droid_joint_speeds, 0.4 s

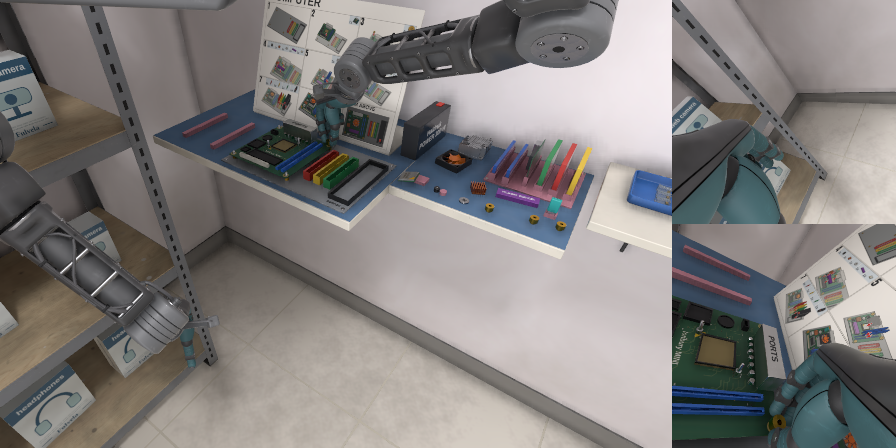R joints 35 45 -78 99 23 -39 40, 463 -127 913, 0 -1 -100, 84 54 0, 10, tips 15 33 124, 24 59 126, 6 58 125, -10 40 66. L joints -9 8 -83 45 -47 -63 145, 76 110 632, -1 0 -100, -88 -48 1, 96, tips 15 12 123, 21 -106 124, 4 -106 125, -13 -107 122. Torso joints 576. Camera -371 -267 1364, 76 11 -64, 15 -99 0

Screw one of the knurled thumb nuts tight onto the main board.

[-0.52, -0.58, 0.55, -0.05, -1.03, -1.45, 1.68, 1.00, 0.006, 0.046, -0.020, -0.005, -0.024, -0.010, -0.002, -0.025, -0.011, 0.000, 0.000, -0.010, 0.01, -0.02, 0.00, -0.03, 0.00, 0.01, 0.01, 0.00, 0.000, 0.000, 0.000, 0.000, 0.000, 0.000, 0.000, 0.000, 0.000, 0.000, 0.000, 0.000, 0.004]
